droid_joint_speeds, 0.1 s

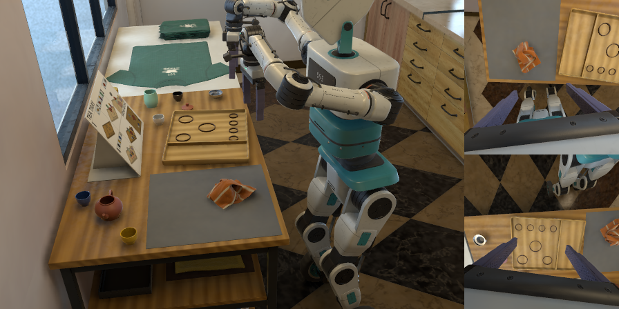R joints 14 105 8 114 -67 101 -132, 329 -424 1116, 5 1 -100, 37 93 3, 128. L joints 107 3 -78 88 107 -103 89, 369 -56 1120, 0 0 -100, 0 -100 0, 128. Torso joints 386. Base. Camera 840 1356 1872, -22 -81 -53, -96 29 -3

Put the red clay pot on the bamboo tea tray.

[-0.11, -0.33, 0.17, -0.03, -0.26, -0.03, 1.02, 0.00, 0.03, -0.01, 0.02, -0.03, 0.02, -0.03, 0.00, 0.00, -0.017, 0.000, 0.000, 0.00]
